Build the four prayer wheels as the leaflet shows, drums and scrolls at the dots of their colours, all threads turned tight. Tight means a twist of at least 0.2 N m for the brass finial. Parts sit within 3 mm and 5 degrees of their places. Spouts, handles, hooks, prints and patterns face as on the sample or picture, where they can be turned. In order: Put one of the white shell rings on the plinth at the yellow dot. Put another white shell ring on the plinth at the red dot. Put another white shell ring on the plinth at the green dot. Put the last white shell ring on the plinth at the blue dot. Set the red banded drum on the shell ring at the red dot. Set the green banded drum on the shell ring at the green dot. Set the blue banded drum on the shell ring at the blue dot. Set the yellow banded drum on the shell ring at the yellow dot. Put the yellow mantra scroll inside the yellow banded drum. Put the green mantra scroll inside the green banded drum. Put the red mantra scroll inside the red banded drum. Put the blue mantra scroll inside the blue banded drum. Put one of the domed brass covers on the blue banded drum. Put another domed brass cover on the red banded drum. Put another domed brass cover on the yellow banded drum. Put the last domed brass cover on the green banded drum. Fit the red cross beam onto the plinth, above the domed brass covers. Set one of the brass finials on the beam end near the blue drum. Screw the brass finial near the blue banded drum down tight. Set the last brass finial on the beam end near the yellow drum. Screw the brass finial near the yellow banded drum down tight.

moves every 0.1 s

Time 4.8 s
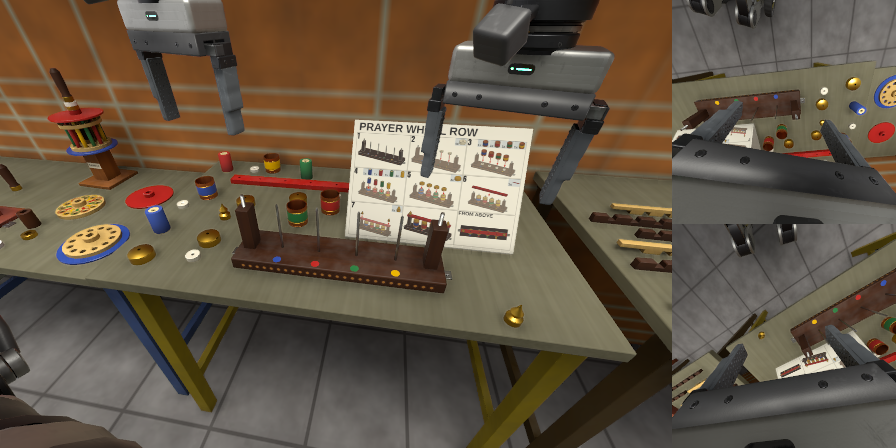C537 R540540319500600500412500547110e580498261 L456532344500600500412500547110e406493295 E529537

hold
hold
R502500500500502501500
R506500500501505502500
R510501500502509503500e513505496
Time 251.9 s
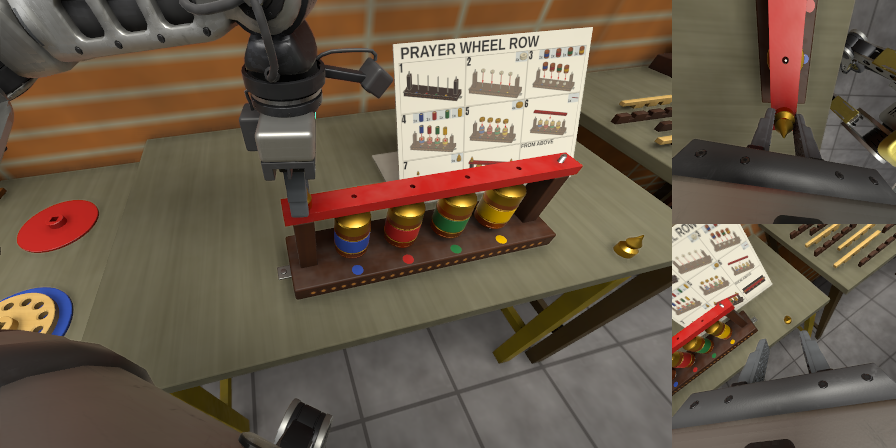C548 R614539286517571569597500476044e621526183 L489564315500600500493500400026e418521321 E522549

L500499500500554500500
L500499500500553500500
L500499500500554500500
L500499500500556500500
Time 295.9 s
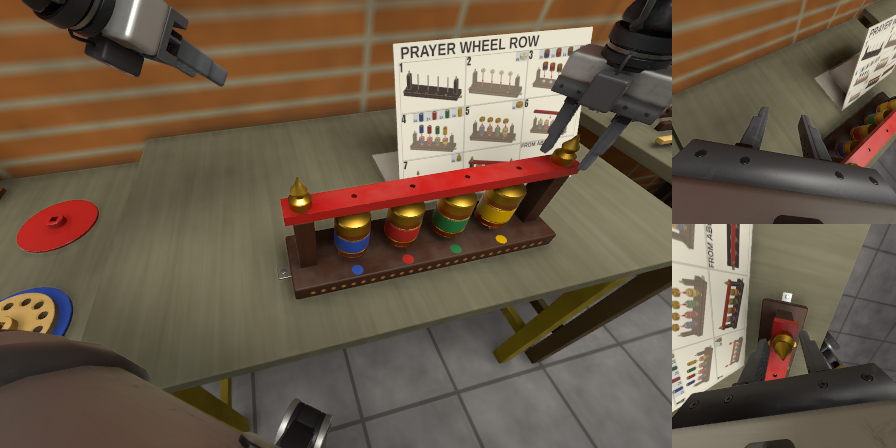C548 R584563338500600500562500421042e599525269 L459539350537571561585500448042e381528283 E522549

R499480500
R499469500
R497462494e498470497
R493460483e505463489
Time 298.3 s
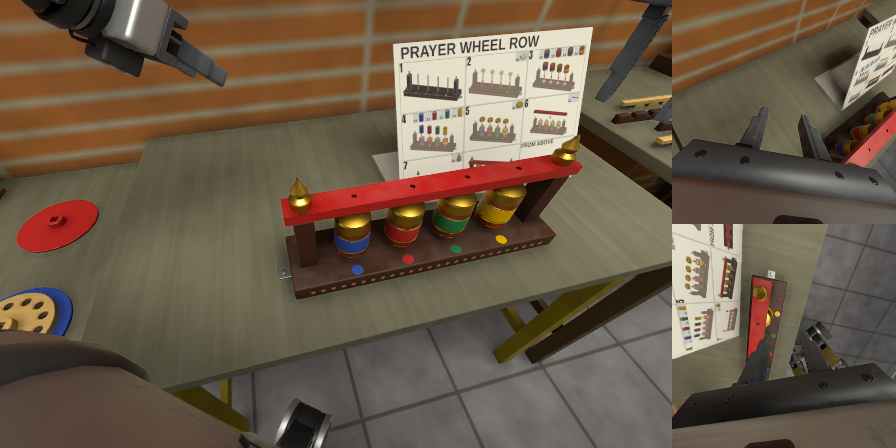C548 R577536322500600500562500421042e603499257 L459539350537571561585500448042e381528283 E522549

done
